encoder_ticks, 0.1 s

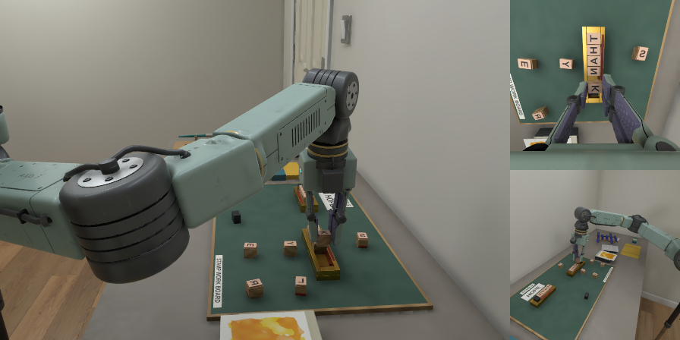R joints 41 97 -80 94 -80 94 -38, 760 86 878, 3 10 -99, 100 4 4, 23. Torso joints 590. Base. Camera 629 -546 1226, 2 94 -35, 100 -2 -1
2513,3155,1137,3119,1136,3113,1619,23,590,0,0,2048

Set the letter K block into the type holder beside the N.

2510,3152,1134,3113,1137,3114,1617,0,590,0,0,2048
